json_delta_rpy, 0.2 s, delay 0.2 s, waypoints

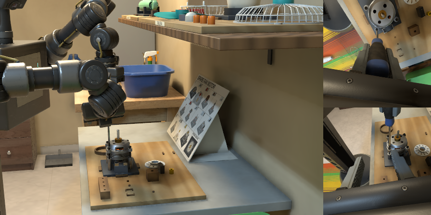R 459 -242 240, -34 81 -47, 90 42 7, 52. L 445 -102 255, 0 0 -100, 94 -34 0, 29. Base. Camera 822 -1457 558, -14 96 -22, 99 14 -1

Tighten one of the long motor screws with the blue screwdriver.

{"right": {"position": {"x": -1.0, "y": 0.6, "z": -0.1}, "rotation": {"roll": -0.3, "pitch": 0.1, "yaw": 0.2}}, "left": {"position": {"x": 0.0, "y": 0.0, "z": -8.0}, "rotation": {"roll": 0.0, "pitch": 0.0, "yaw": 22.4}, "grip": 0.00}, "base": {"forward": -0.3, "left": 0.0, "turn_left": 0.0}}
